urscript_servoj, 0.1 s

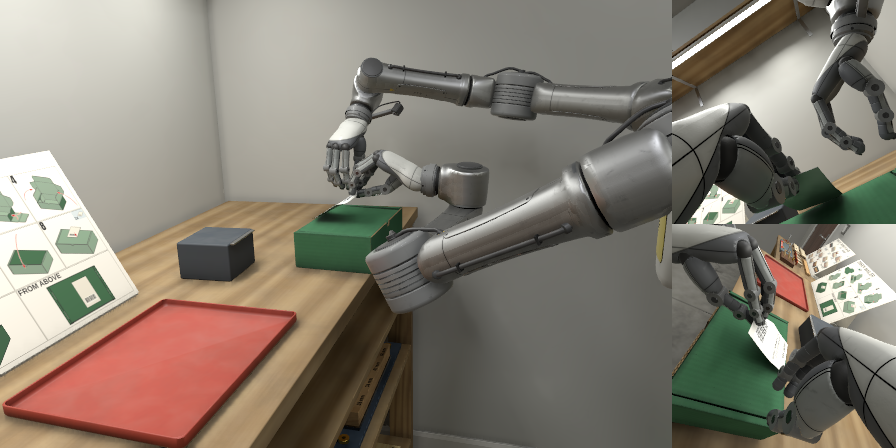R joints 86 40 -61 54 117 -79 -57, 777 -145 984, 0 2 -100, 3 100 2, 22, tips 15 31 134, 25 69 136, 7 70 136, -11 70 131. L joints 61 14 -71 94 -33 -101 91, 697 -50 994, 83 15 -54, -51 -20 -83, 0, tips 17 -39 134, 24 -50 134, 6 -53 135, -11 -51 131. Torso joints 635. Base. Camera 87 921 1226, 55 -79 -26, -83 -56 -4
servoj([1.4936, 0.6976, -1.0722, 0.9507, 2.0492, -1.3795, -0.9927]) # right
rq_move(200) # right
set_thumb([0.015, 0.031, 0.134]) # right
set_index([0.025, 0.069, 0.136]) # right
set_middle([0.007, 0.070, 0.136]) # right
set_ring([-0.011, 0.070, 0.131]) # right
servoj([1.0613, 0.2450, -1.2429, 1.6457, -0.5841, -1.7648, 1.5946]) # left
rq_move(255) # left
set_thumb([0.017, -0.039, 0.134]) # left
set_index([0.024, -0.050, 0.134]) # left
set_middle([0.006, -0.053, 0.135]) # left
set_ring([-0.011, -0.051, 0.131]) # left
set_torso([0.635])
set_base([0.000, 0.000, 0.0000])

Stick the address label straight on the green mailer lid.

rq_move(201) # right
set_index([0.025, 0.070, 0.136]) # right
servoj([1.0366, 0.2328, -1.2613, 1.6528, -0.6109, -1.7826, 1.6009]) # left
set_thumb([0.017, -0.055, 0.128]) # left
set_index([0.023, -0.044, 0.131]) # left
set_middle([0.006, -0.049, 0.133]) # left
set_ring([-0.011, -0.052, 0.131]) # left
